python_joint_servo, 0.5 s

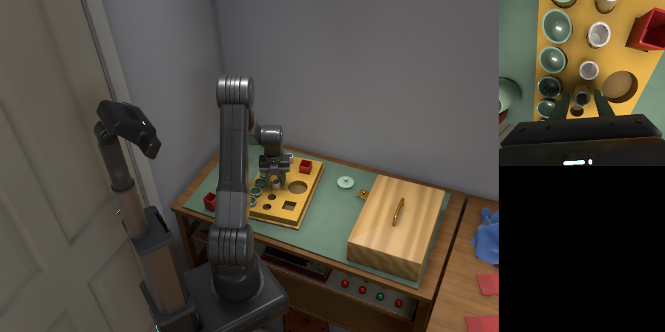R joints -52 49 92 0 39 -5, 406 343 80, 0 0 -100, 84 -54 0, 46. Torso joints 492. Base. Camera -276 -917 1445, 31 68 -66, 87 -49 -9
arm.servo_j([-0.914, 0.851, 1.601, -0.002, 0.687, -0.079])
arm.gripper.move(0.046)
torso.move(0.492)
base.move(0.000, 0.000, 0.000)

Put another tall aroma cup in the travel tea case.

arm.servo_j([-0.979, 0.808, 1.461, -0.002, 0.871, 0.034])
